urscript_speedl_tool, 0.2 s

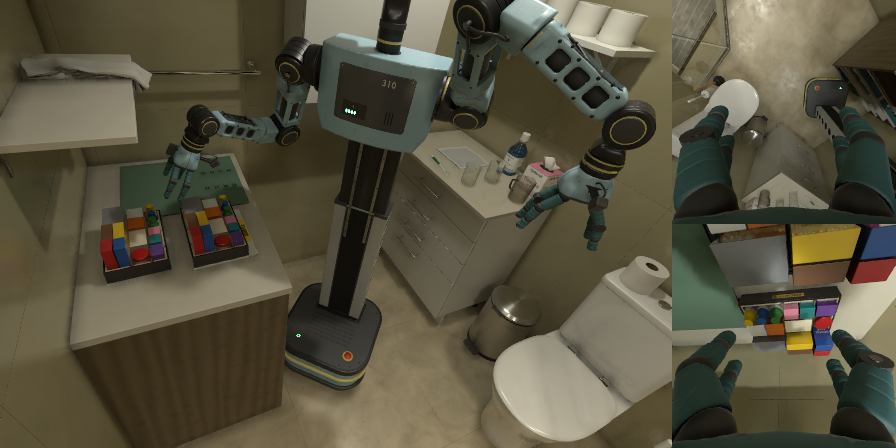R -401 643 880, -44 88 -16, 36 1 -93, 100, tips 19 -58 131, 19 58 131, -19 58 131, -19 -58 131. L 497 402 539, 0 100 0, -94 0 35, 112, tips 19 66 131, 19 -66 131, -19 -66 131, -19 66 131. Base. Camera 863, 8 64 77, 99 -13 0

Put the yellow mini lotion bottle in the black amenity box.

halt
